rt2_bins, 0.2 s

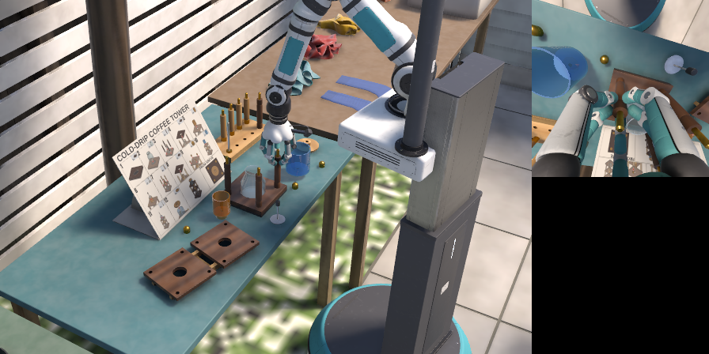R 424 168 140, 0 0 -100, 47 88 0, 24, tips 0 -20 145, 18 -6 146, 12 16 146, -12 16 145, -18 -6 145. Base. Camera -779 1612 1438, 53 -61 -59, -75 -66 0

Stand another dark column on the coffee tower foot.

0 128 128 128 128 128 128 208 128 127 130 130 128 129 128 129 129 128 128 129 127 127 129 128 128 128
